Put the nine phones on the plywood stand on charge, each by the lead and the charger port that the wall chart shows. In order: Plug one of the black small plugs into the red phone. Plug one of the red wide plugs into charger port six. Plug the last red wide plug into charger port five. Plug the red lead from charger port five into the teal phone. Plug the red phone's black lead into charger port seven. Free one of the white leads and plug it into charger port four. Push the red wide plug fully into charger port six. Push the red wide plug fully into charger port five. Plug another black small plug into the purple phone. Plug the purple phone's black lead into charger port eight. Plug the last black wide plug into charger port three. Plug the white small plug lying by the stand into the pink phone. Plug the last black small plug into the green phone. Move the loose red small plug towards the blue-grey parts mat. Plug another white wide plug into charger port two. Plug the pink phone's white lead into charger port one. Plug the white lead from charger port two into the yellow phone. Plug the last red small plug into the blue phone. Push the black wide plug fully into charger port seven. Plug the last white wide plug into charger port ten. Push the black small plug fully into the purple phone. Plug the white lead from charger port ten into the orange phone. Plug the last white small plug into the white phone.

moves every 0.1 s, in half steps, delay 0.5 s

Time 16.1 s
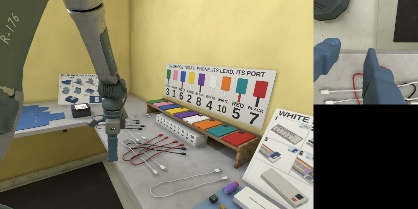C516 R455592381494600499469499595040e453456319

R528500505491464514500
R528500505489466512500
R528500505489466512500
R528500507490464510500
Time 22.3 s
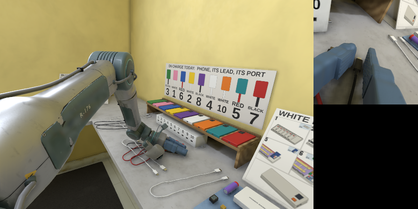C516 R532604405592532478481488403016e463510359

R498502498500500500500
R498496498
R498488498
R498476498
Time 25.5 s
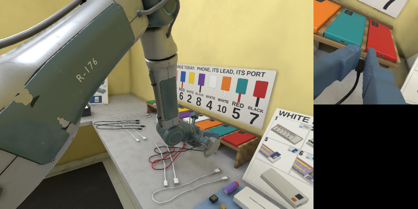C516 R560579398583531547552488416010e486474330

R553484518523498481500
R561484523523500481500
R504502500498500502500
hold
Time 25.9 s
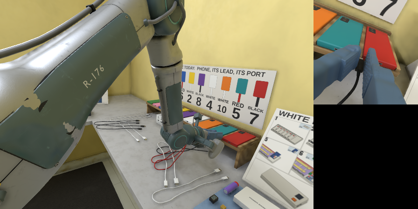C516 R567578400584522550552492415010e489477331

hold
hold
hold
hold
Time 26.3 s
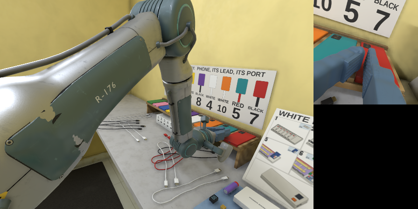C516 R577576404585506552552498415004e497487335

R498500500500500500500
hold
hold
hold
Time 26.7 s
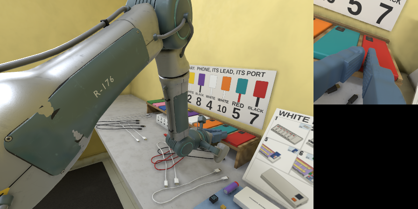C516 R570577402584513552553496415004e494483334

hold
hold
hold
hold
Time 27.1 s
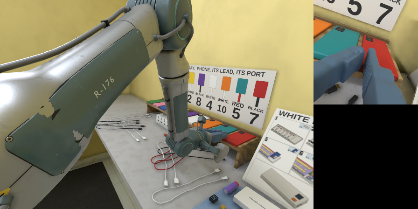C516 R570577402584513552553496415004e494483334

hold
hold
hold
hold
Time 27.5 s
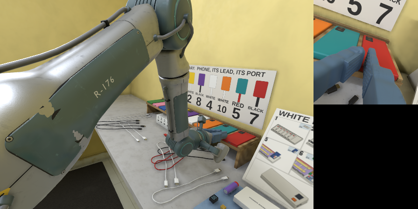C516 R570577402584513552553496415004e494483334

R475502483498508502536
R453506470494518504500
R441520467492526508500
R451528476492532508500
R465544486492534508500
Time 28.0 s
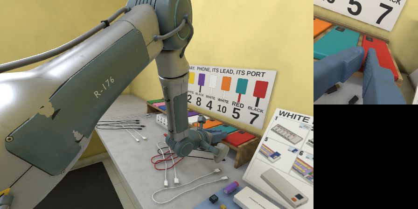C516 R570577402584513552553496415004e494483334

R472552495492534508500
R478556499494534510500
R486554499494534510500
R506546496494532510500
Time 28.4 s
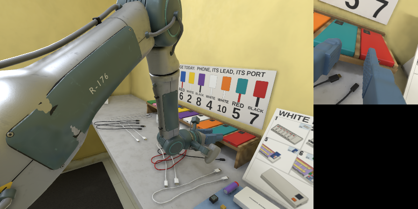C516 R564579397589516543544494410040e488482336

R528534491494530510500
R542516490498526510500
R544504492498518508500
R530496495500510504500
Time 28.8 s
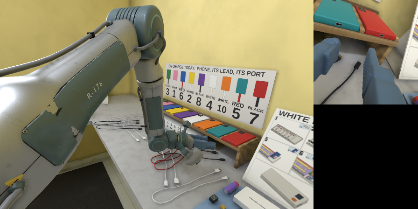C516 R558590396595523519522491403040e481489345

R510498496
hold
hold
hold
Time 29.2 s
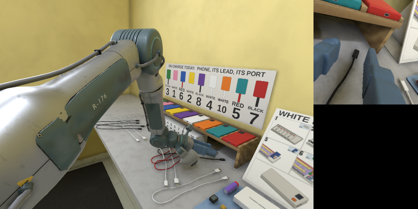C516 R563598396595530497501487401040e482498349

hold
R498496498
R496496500
hold
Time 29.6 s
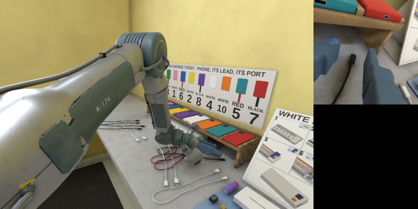C516 R566598395595532493497487401040e484499349

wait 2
R532512503498500500476
R558526510
R550528506500502498500
R518518503
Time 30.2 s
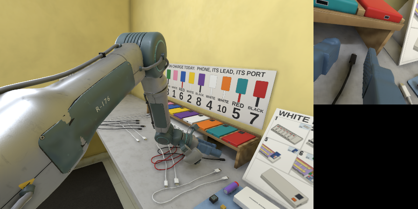C516 R566598395595532493497487401040e484499349

R498510500
R498506500
R498506498
R500506498
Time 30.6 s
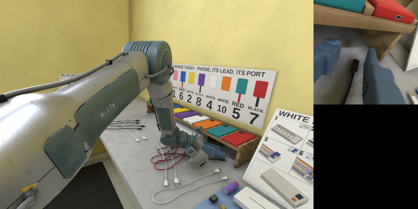C516 R574602397594532492497486401030e488504350

hold
hold
R500506498498500502500
R500508498498500502494
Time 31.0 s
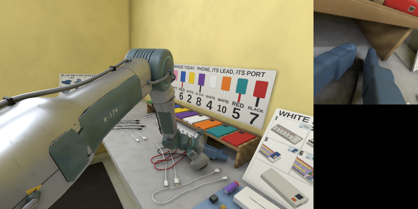C516 R574604398595531492496487401016e489508351

hold
hold
hold
hold
R498500492
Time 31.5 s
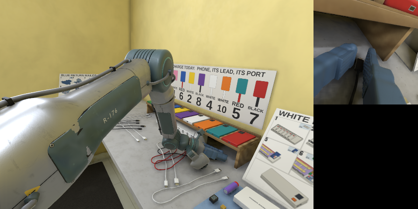C516 R574604398595531493496487401015e489509351

R498492492
R498482494
R498472496
R498478498
hold
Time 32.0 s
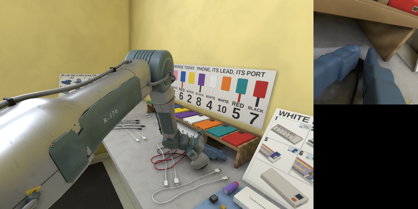C516 R575605398595531493497487401010e489509351

hold
R498496498
hold
hold
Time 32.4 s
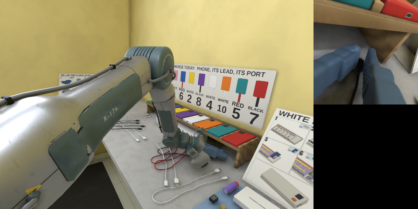C516 R575602398595531492497486401010e489506350

hold
R498496498
hold
hold
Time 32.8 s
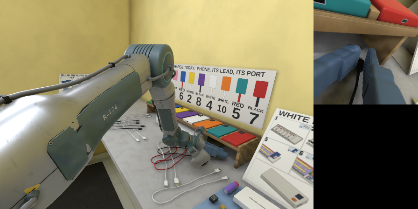C516 R575601398595531492497486401010e489506350

R467488481500494500500
R436480463500484498500
R410472456500474498500
R407468466500470500500
R414454500500468500500
R426442537500466498500
R443436568500466498500
R458436582500466498500
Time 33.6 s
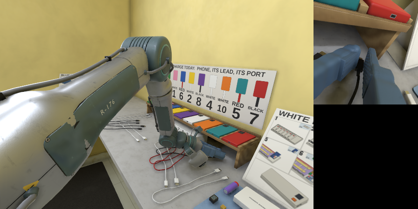C516 R568599394595531497502486401010e486499348

R478440587500468500500
R494450584500470500500
R515466565502478500500
R526482541502486498500
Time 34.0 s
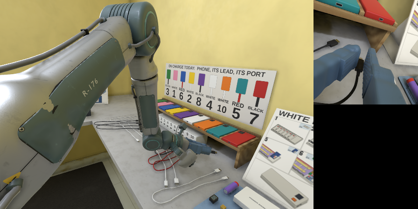C516 R551591394593530519524486404010e477485344

R521494519
R508496504500496500500
hold
hold
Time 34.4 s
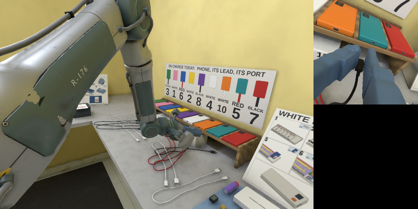C516 R546580411587530540545486412010e474478340

hold
hold
R500498498
hold
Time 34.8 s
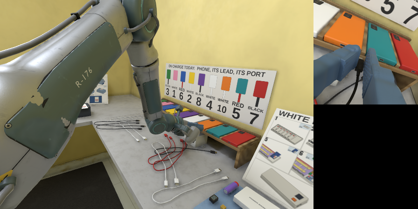C516 R550578417584529545551486415010e477479339

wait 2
R520496505510500494500
R542492512519500487500
R555494514523498483500
R554490512523498483500
R554488512525498483500
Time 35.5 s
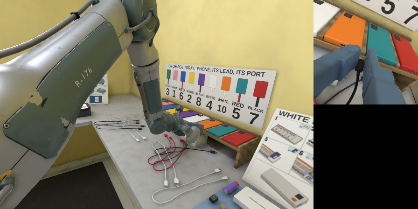C516 R550578417584529546551486415010e477479339

R550490512523498485500
R534500507515498489500
R514508501
R498516494
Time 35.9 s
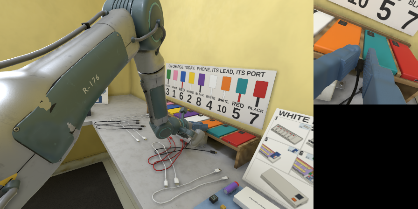C516 R557577419586519548550491414010e482485342

R496520494
hold
R500498498500500500500
hold
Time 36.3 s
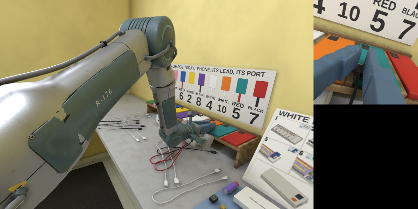C516 R566576422586503551551499414009e489494344

hold
hold
hold
R496498496498500502500
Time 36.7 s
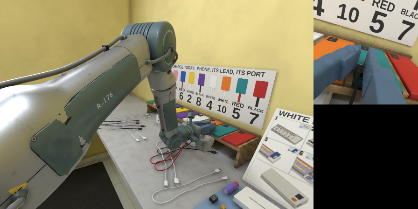C516 R566576422586500551551500414010e489495345

R498502496496498504500
R498506496
R498510496
R498514496
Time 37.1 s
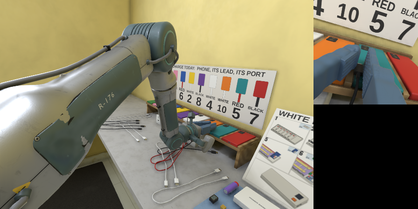C516 R567576422586500551551500414010e489495345

R498516496
R498516496
hold
hold
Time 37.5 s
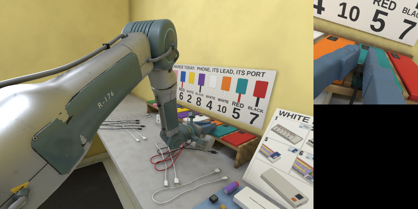C516 R567576422585502552552499415010e489494344

R498508498
R498504498496500502494
R498502496
hold
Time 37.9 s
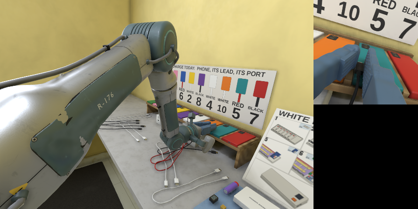C516 R567577422585502552552500415011e490495344

hold
hold
R498496496
R500492498
R512490505
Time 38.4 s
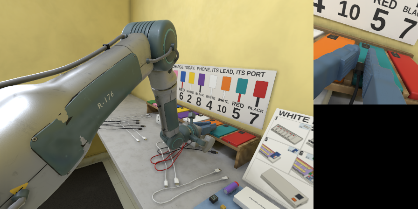C516 R567577422585503552552499415011e490495344

R525490515
R535494520
R531494517
R512496505
R490498494
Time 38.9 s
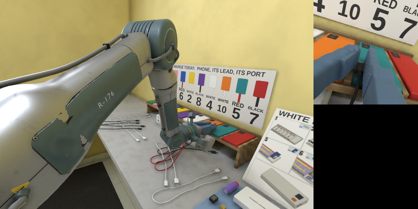C516 R567577422585503552552498415010e489494344

R482502489
R488504491
hold
hold
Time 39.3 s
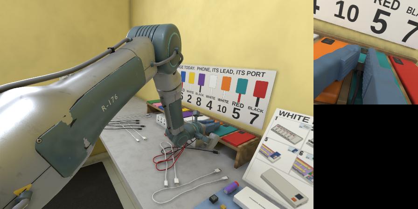C516 R573576426585503552552499415010e492496344

R496498496500500500510
R496498498500500498503
R498496498
R498496498
